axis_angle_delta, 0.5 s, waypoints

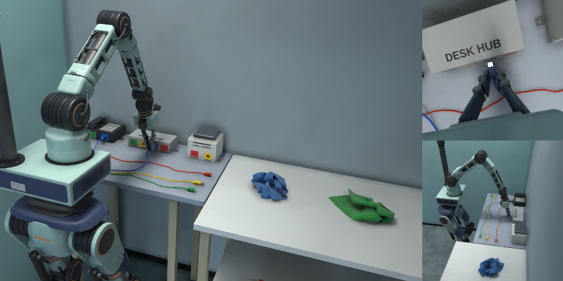R 571 -26 50, 26 -1 -96, 0 -100 1, 15. Base. Camera -880 -702 783, 89 24 -40, 28 -96 7

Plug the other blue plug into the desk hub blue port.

position: 2.1 0.0 0.1; gripper: 0.0
base: 0.0 0.0 0.0
